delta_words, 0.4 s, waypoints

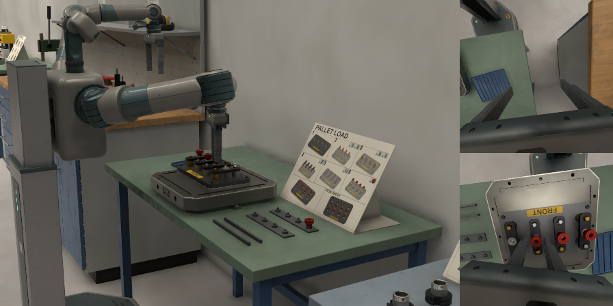R -50 551 2177, 0 100 0, -23 0 97, 39. L -344 309 2864, 0 100 0, -47 0 88, 128. Base. Camera 703, 0 24 97, 100 0 0

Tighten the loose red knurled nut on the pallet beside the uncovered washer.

R right 0 ccw 26 close 34 L right 0 B500500500
